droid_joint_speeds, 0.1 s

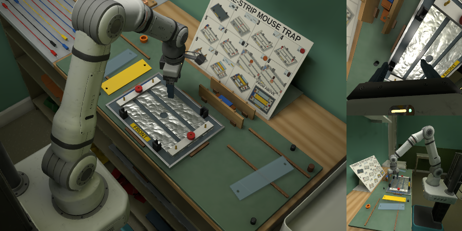R joints -15 23 114 0 43 68, 518 122 96, 0 0 -100, -80 -60 -1, 85. Torso joints 486. Base. Camera -121 -663 1181, 39 49 -78, 77 -63 -1

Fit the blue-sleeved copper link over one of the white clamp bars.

[0.35, 0.16, -0.31, 0.03, 0.16, -1.37, 0.09, 0.000, 0.000, 0.000, 0.00]
